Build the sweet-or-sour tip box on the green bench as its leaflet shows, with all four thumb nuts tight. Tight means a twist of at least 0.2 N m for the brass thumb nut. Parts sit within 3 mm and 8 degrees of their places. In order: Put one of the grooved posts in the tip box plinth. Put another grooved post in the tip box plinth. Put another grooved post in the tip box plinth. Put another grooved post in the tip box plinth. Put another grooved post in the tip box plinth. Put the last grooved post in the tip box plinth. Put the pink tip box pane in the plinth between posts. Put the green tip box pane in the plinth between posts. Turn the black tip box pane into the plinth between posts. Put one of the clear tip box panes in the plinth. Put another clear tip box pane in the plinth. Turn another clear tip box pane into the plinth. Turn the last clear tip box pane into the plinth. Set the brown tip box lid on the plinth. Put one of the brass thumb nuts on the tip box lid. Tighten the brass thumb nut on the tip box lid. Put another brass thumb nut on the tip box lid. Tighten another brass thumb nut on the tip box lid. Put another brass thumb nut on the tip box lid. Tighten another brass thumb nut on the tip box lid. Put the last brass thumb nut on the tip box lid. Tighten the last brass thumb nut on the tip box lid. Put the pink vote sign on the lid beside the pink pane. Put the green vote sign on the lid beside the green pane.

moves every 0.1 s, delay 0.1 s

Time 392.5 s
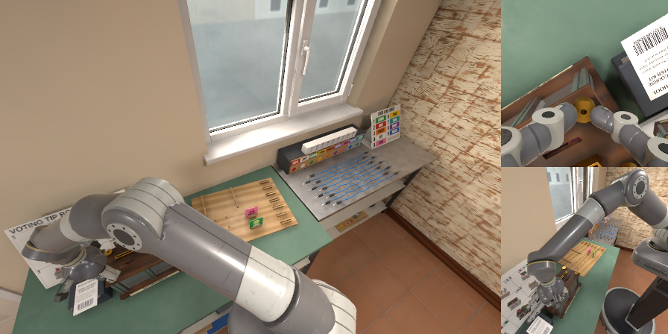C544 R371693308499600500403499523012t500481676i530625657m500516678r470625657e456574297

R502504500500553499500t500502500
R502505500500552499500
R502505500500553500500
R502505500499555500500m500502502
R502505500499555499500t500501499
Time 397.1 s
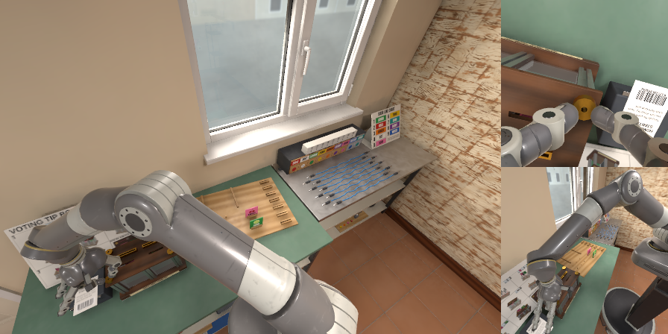C544 R372692308499600500430500429012t500482676i530625657m500517678r470625657e459575303

R500500500500457500500
R500500500500476500500
hold
hold
hold
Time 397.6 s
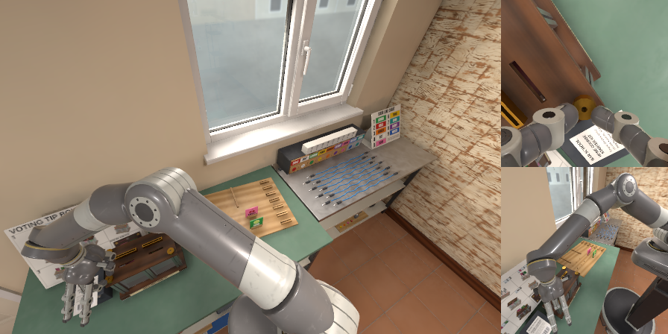C544 R372692308499600500483499401012t500482676i530625657m500517678r470625657e460576307

hold
R500504500
R500508500500504500500
R500507500500522500500
R500505501500540500500
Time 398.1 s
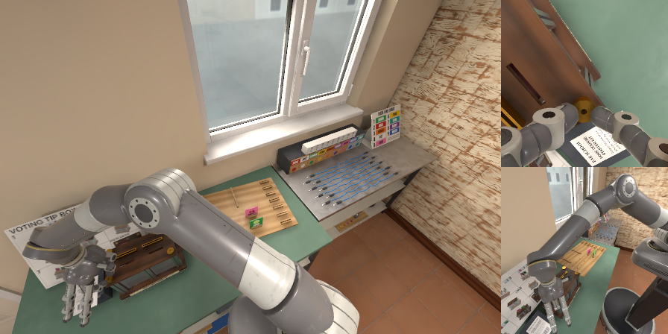C544 R372693308499600499480499402011t500482675i530625657m500516677r470625657e459577307

R500505501500549499500
R501504501500551499500t500499501m500501502
R501504501500551500500
R501505501500552500500
R501505501500552499500
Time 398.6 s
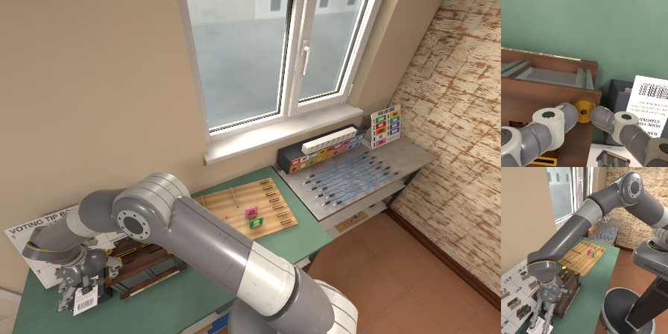C544 R372693308499600500411499454011t500481676i530625657m500516677r470625657e457575301

R501505501500553499500
R501505500500553499500
R502505500500553499500m500502502
R502505500500553500500
R502505500500553500500
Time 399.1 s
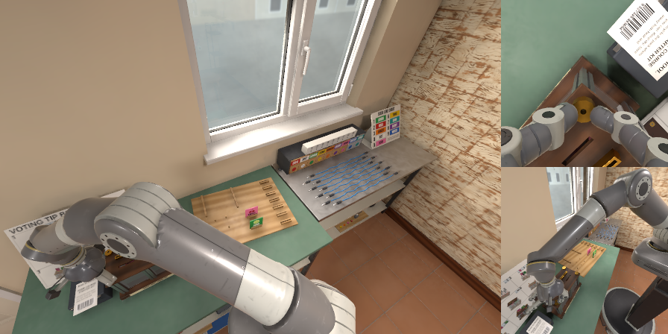C544 R371693308500600500414500551011t500481676i530625657m500516678r470625657e455573293

R502505500499553499500
R501505499499554499500m500503502
R501506499500555499500
R501506499500555500500
R501506499500555500500
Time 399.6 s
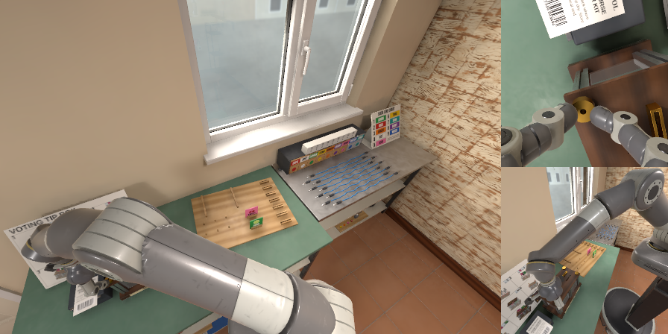C544 R372693308500600500500500600011t500481676i530625657m500516678r470625657e453573285

R501506499499556500500
R501506499499556500500m500504502
R500506499499555499500t500501500
R500506499500555499500
R500506499500555500500
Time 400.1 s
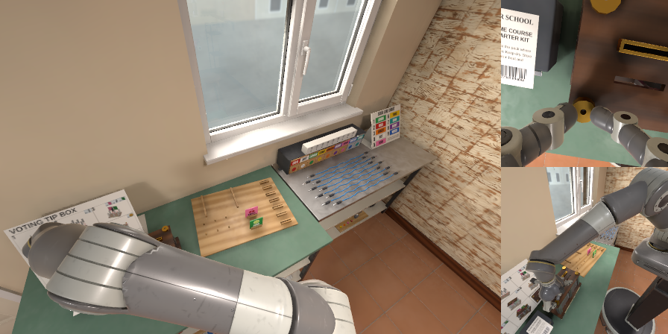C544 R372693309500600500593500538012t500481676i530625657m500516678r470625657e449575273

R500504499500548500500
R500500499500527500500
R500497499500501500500
R501497499500472500500
R501498500500452500500m500500499
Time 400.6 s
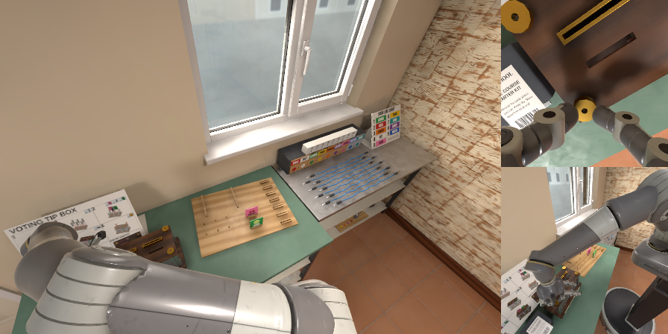C544 R372693308500600500599500487014t500482676i530625657m500519679r470625657e449575269

R500499501500446500500t500499500m500498499
R500500500500445500500
R500500500500445500500m500498499
R500500500499445500500
R500499500499445500500
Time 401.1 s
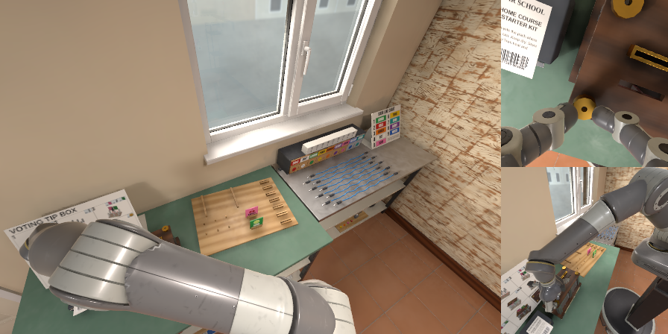C544 R372693308500600500563500577013t500481676i530625657m500517679r470625657e452573278

R500499500500445500500
R501500500500446501500
R501500500499446500500
R500500500500446500500
R500500500500448500500
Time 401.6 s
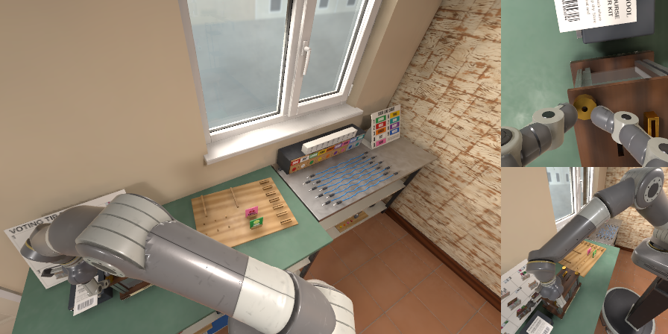C544 R372692308500600500462500593012t500481676i530625657m500517678r470625657e454572288

R500500500500448500500
R501500500500448500500
R501500500500448500500
R500500500500448500500
R500500500500448500500
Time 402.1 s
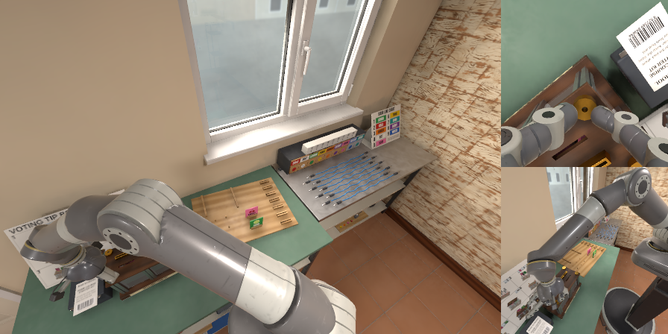C544 R372692308500600500401500515012t500481676i530625657m500517678r470625657e457573296

R500500500500448500500
R501500500500449500500
R501500500500450500500
R500500500500450500500
R500500500500450500500
